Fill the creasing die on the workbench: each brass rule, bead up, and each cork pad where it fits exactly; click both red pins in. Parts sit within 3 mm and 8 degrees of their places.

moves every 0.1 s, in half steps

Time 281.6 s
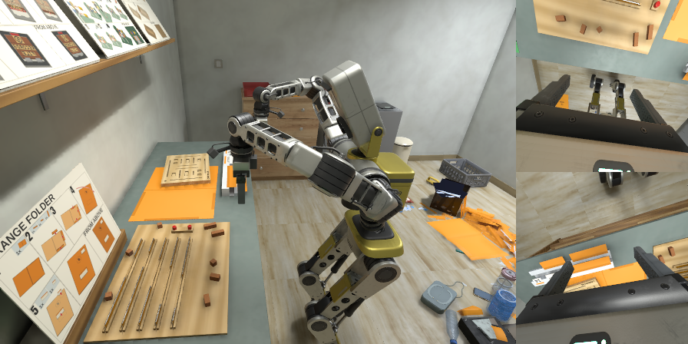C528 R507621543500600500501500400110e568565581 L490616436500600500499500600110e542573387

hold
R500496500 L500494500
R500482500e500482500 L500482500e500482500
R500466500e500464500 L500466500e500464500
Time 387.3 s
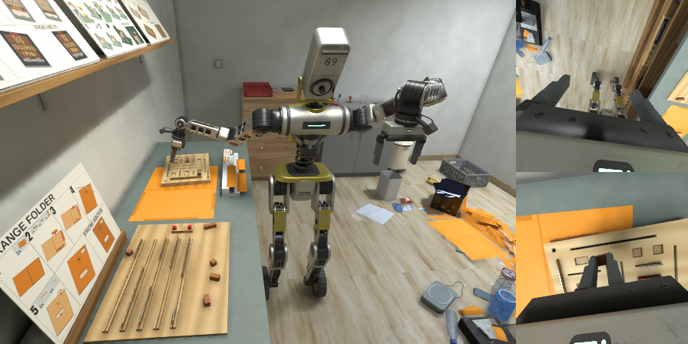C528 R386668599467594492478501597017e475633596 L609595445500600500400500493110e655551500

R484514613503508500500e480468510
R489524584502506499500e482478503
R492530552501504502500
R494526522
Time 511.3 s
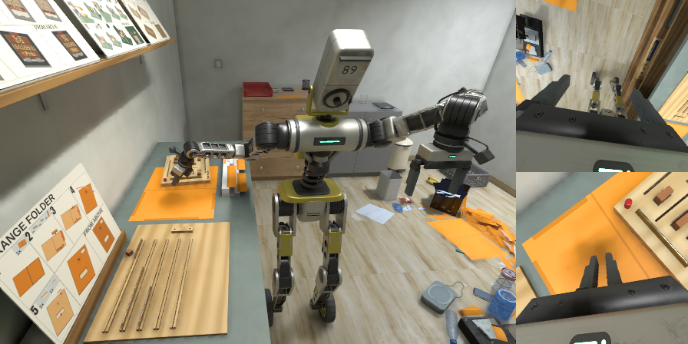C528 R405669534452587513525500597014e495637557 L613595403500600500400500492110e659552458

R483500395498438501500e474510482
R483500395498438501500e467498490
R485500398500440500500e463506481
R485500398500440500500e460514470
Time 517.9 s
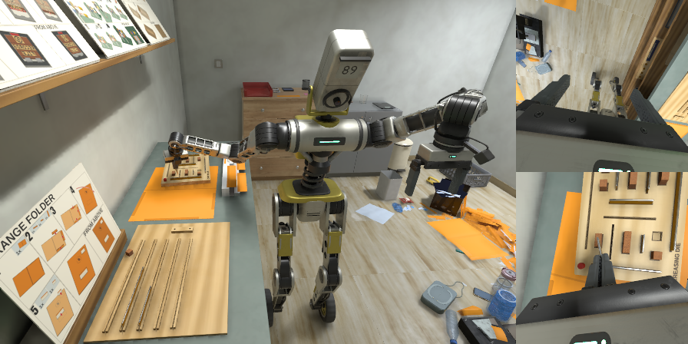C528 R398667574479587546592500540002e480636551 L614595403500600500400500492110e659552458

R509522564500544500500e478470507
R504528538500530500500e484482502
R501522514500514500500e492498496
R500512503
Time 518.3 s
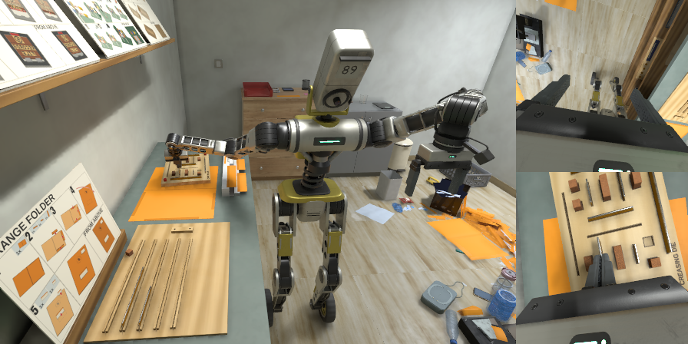C528 R399672584491587549599500517002e476632552 L613595403500600500400500492110e659552458

R500506500
R500504500500500500500
hold
hold
hold
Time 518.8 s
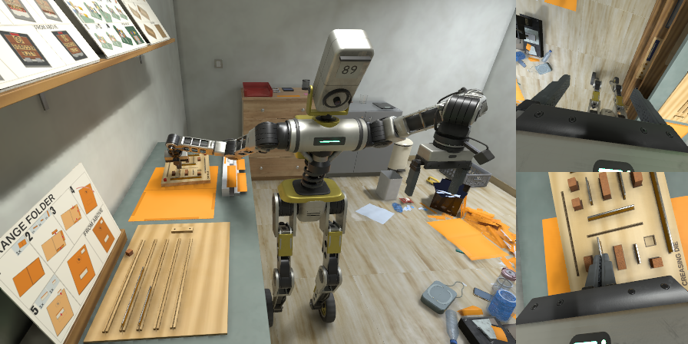C528 R399673584491587549599500517002e476632552 L613595403500600500400500492110e659552458

R498508497493500498500
R492516493488500497500
R494520495489500499500
R498516497493500500500
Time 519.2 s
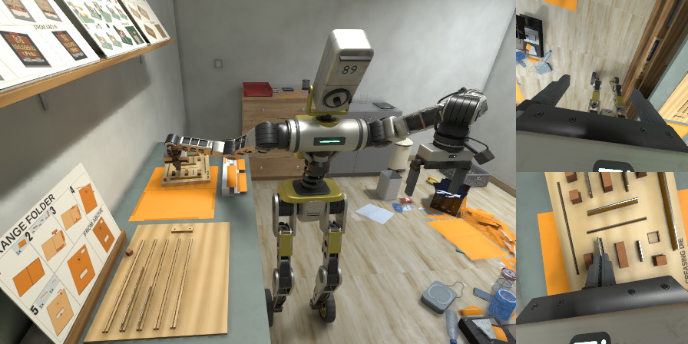C528 R398676583493590543599500517002e474632551 L613595403500600500400500492110e659552458

R500510500
R501506502
R504506502
R506504501
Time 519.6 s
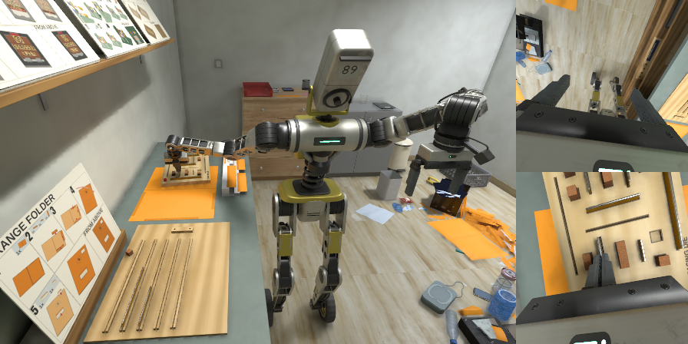C528 R398677583492590543598501517002e474632550 L614595403500600500400500492110e659551458

R508504501499500498500
R508504504
R504504505
R500502507
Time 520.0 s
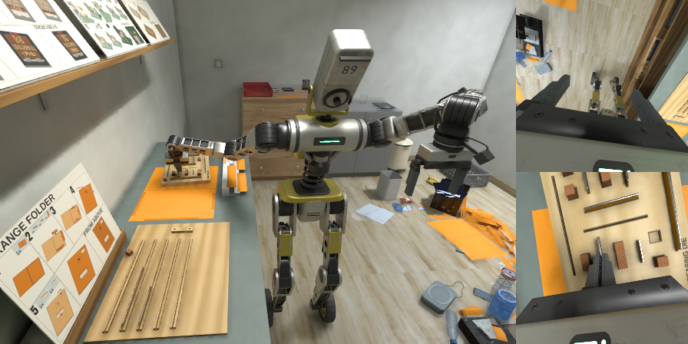C528 R399678583492590542598501518002e475633551 L613595403500600500400500492110e659552458

R498504507502502499500
R495504506504500499500
R497506502508500501500
R498508501511500504500
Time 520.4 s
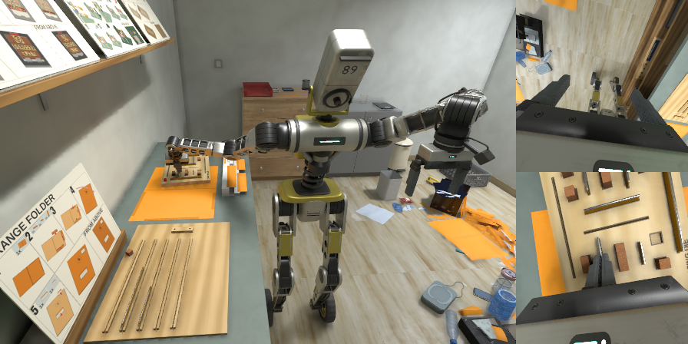C528 R399679584492589544598500517002e475633550 L614595403500600500400500492110e659552458

R497512500510500503500e506500505
R499514498508500501500e503494508
hold
hold
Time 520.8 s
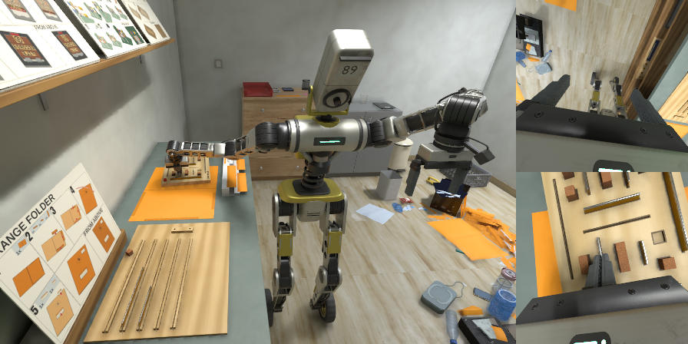C528 R399681584491587549598500517002e476632551 L614595403500600500400500492110e659552458

hold
R500502500500500500512
hold
hold
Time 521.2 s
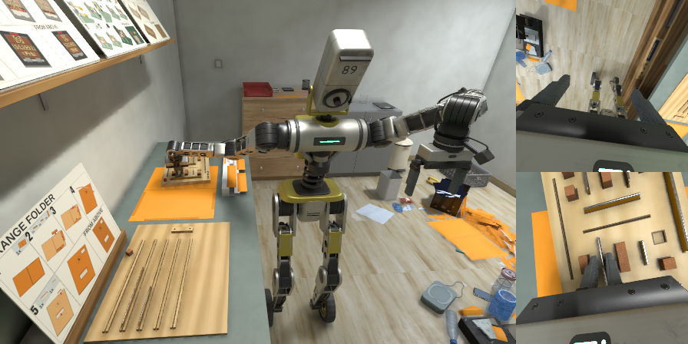C528 R399681584491587549598500518014e476633551 L613595403500600500400500492110e659552458

hold
R499488498
R499466496
R496450475501486502500
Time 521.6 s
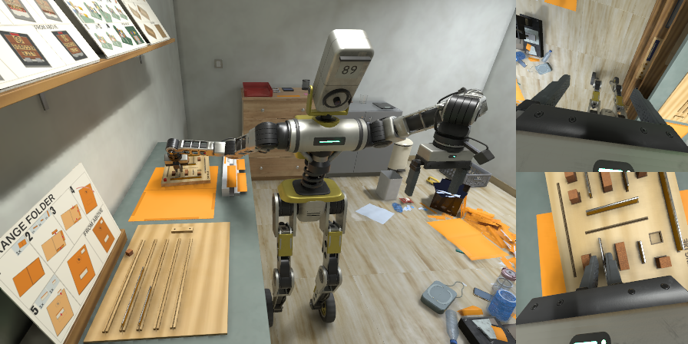C528 R399676583491587549598500518014e476632552 L613595403500600500400500492110e659552458

R492450440501466502500
R488462409503450500500
R486480393503442500500e522514503
R485492385504440502500
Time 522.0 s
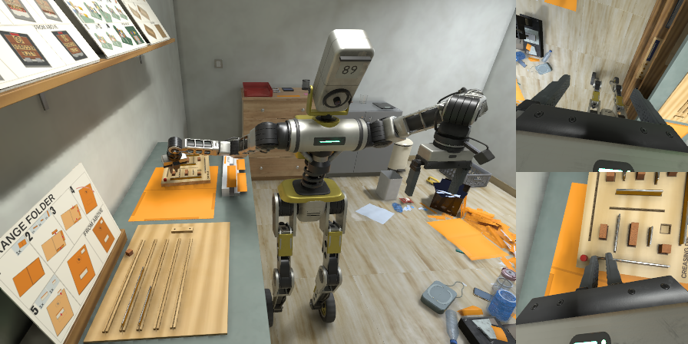C528 R396669563472585544585500553014e481632555 L614595403500600500400500492110e659552458

R484498381504440502500
R486500380504442502505
R485502378502442503500
R485502378500440503506
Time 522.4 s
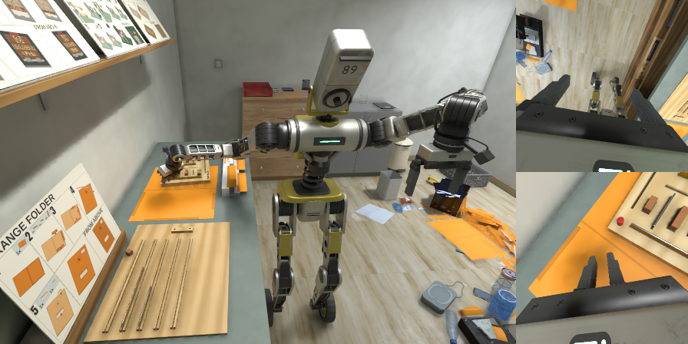C528 R393669537454583530554500584024e482634554 L613595403500600500400500492110e659551458

R488500379500440503500
R488500379501440504500
R489500377501442504500
R491500376500442503500e474504482
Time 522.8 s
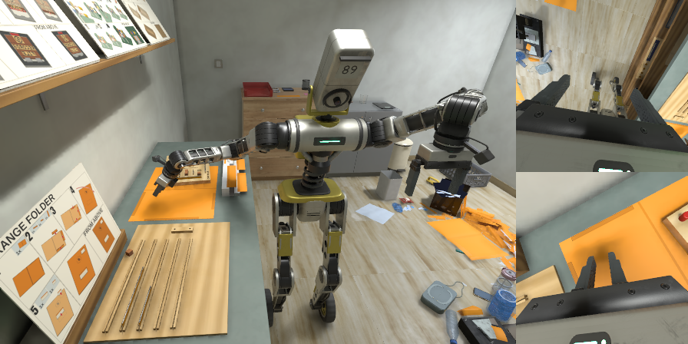C528 R390669511443582508513500599024e478633552 L613595403500600500400500492110e659551458

R491498376500440503500e476520468
R492500378498440504500e473518465
R492500378498442504500
R494500376498442504500
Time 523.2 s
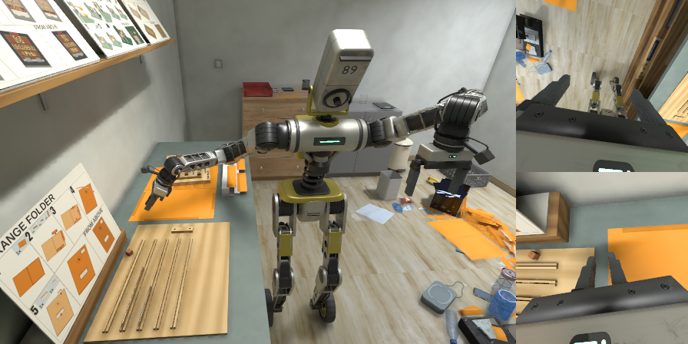C528 R389669485443580482470500595024e472636546 L613595403500600500400500492110e659552458

R495498375498440504500
R498498378498440504500
R498500378495442504500
R497504381495442504500
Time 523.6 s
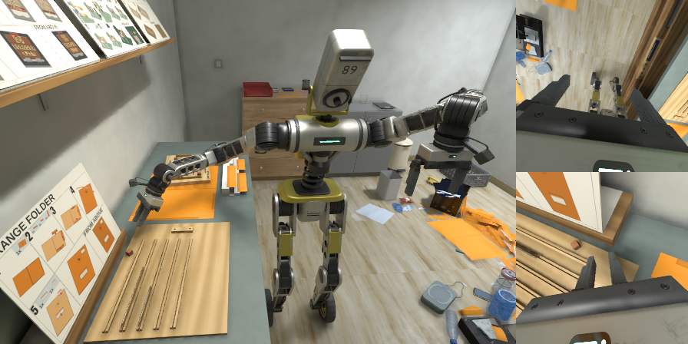C528 R388669458454578458432500573024e461632538 L614595403500600500400500492110e659552458

R498508386497444502500
R501516406497452502500
R501526439497464502500
R501526469497478500500
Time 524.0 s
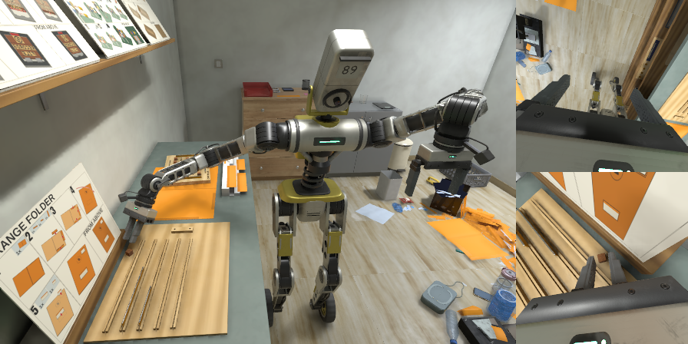C528 R388673441468577444412499548024e453630527 L613595403500600500400500492110e659552458

R500518487
R500510497500498500500
hold
R500504503
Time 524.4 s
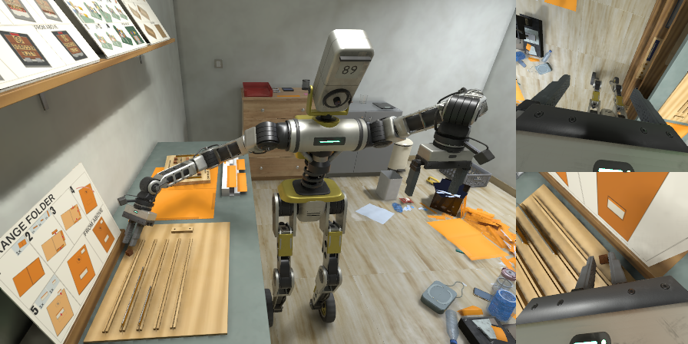C528 R388675440470577443411500546024e452630525 L614595403500600500400500492110e659552458

hold
hold
hold
R496510491
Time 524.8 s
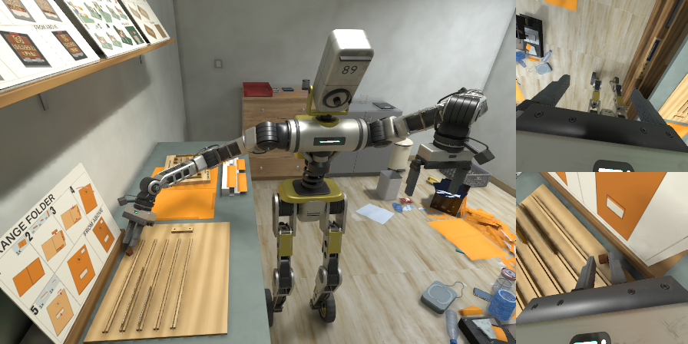C528 R388676440470577443411500547024e452631525 L614595403500600500400500492110e659552458

R492524483
R493532485
R498532494
R500520500
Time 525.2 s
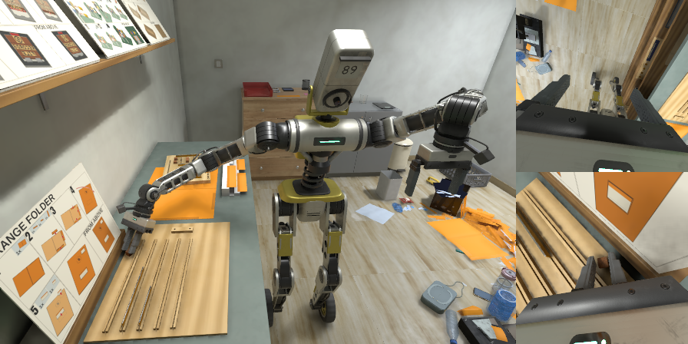C528 R387682438470577443411500546024e452632522 L613595403500600500400500492110e659552458

R500508500
R500502500
hold
R500500500499500498476
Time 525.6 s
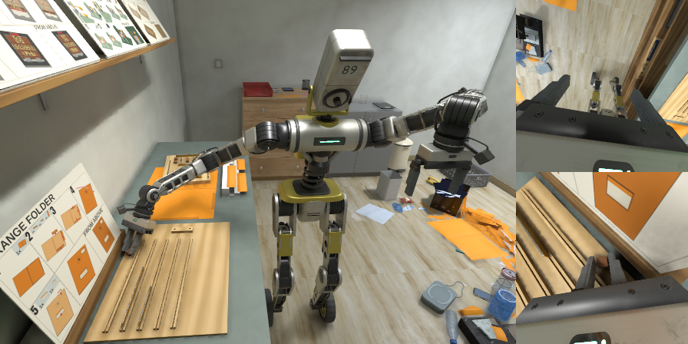C528 R387683438470577443411500546024e452632521 L613595403500600500400500492110e659552458

hold
hold
hold
hold
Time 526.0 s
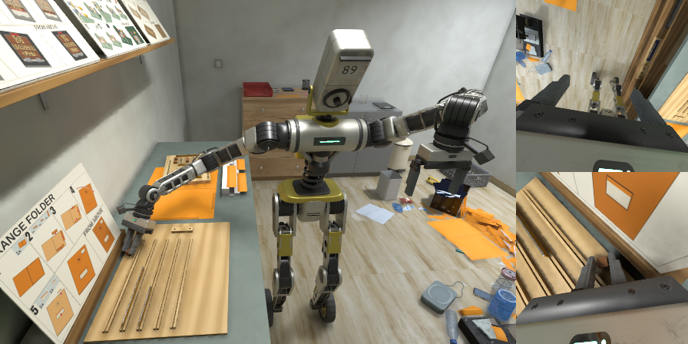C528 R387683437470576443411501546019e452633521 L613595403500600500400500492110e659552458

hold
hold
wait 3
R500476503
R503450510500502500500
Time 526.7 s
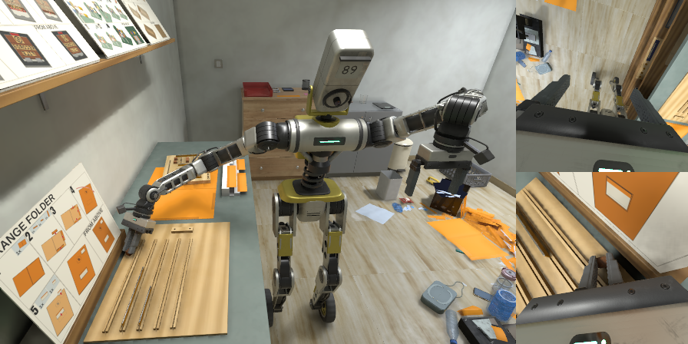C528 R387681438470576443412501547017e452632522 L613595403500600500400500492110e659552458

R508432540500508500500
R516432573500516500500e528494567
R523454606500520500500e557522575
R526478623500522500500e581542569
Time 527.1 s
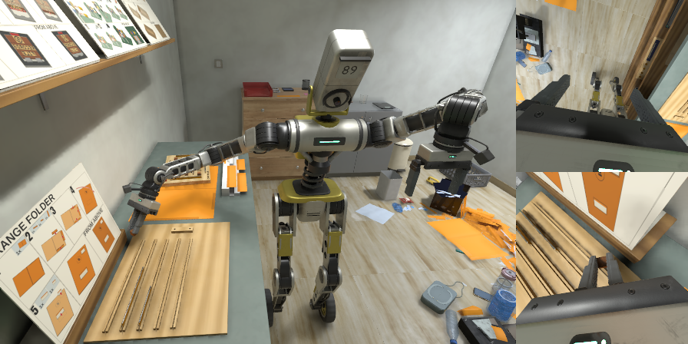C528 R390668452465576446417500555017e458632534 L614595403500600500400500492110e659552458

R528496632502522499500e591544563
R528500632502522499500e591530559
R529502634500522500500e593530549
R531504632500522500500e594522544
